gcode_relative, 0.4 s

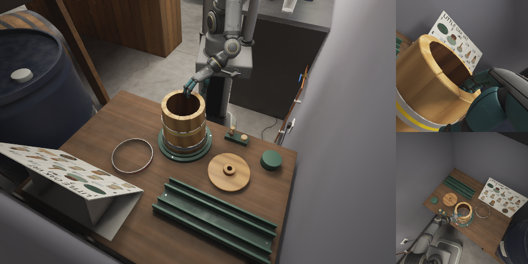R 475 -62 992, 21 -27 -94, 58 -74 34, 56, tips 13 6 105, 20 73 106, 6 75 105. Base. Camera 1113 24 1557, -62 -7 -78, -13 99 2

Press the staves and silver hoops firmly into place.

G91 G1 X-1.9 Y-0.2 Z0.8 A0.0 B0.0 C0.0 S53.5
M100 (middle) -0.9 -2.2 -0.7
